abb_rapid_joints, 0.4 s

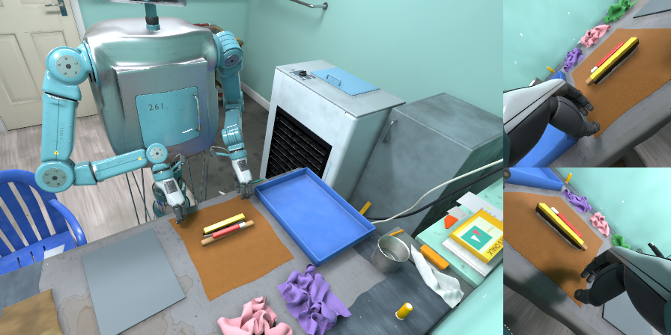R joints 24 27 -83 121 -16 -92 83, 292 -60 37, 5 0 -100, 100 0 5, 26, tips 15 27 125, 21 67 125, 4 67 125. L joints -22 22 -22 130 -13 -63 35, 300 188 37, 5 0 -100, -100 0 -5, 24, tips 15 -27 125, 21 -66 126, 4 -66 125. Torso joints 387. Base. Camera 945 -253 814, -62 46 -64, 53 84 9
T_ROB_R: MoveAbsJ [24.3,27.2,-83.0,121.2,-16.4,-91.9,82.9], vmax, fine, tool0;
T_ROB_R: g_MoveTo 25.7;
T_ROB_R: Set_thumb [14.9,26.5,124.6];
T_ROB_R: Set_index [21.4,67.1,125.4];
T_ROB_R: Set_middle [3.9,67.3,125.5];
T_ROB_L: MoveAbsJ [-22.1,22.0,-22.2,130.0,-13.0,-63.3,34.8], vmax, fine, tool0;
T_ROB_L: g_MoveTo 24.4;
T_ROB_L: Set_thumb [15.2,-26.8,124.5];
T_ROB_L: Set_index [21.0,-66.2,125.5];
T_ROB_L: Set_middle [4.3,-66.3,125.4];
Set_torso [386.7];
Set_base [0.0,0.0,0.0];

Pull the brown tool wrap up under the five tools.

T_ROB_R: MoveAbsJ [24.0,27.1,-82.9,119.5,-16.4,-90.3,83.3], vmax, fine, tool0;
T_ROB_R: g_MoveTo 25.9;
T_ROB_R: Set_thumb [14.7,26.7,124.6];
T_ROB_R: Set_index [21.3,67.2,125.4];
T_ROB_R: Set_middle [4.0,67.4,125.5];
T_ROB_L: MoveAbsJ [-22.0,21.8,-22.2,128.3,-13.3,-61.8,35.1], vmax, fine, tool0;
T_ROB_L: g_MoveTo 23.8;
T_ROB_L: Set_thumb [15.3,-26.8,124.6];
T_ROB_L: Set_index [21.0,-66.0,125.6];
T_ROB_L: Set_middle [4.3,-65.8,124.9];
Set_base [-0.2,0.0,0.0];
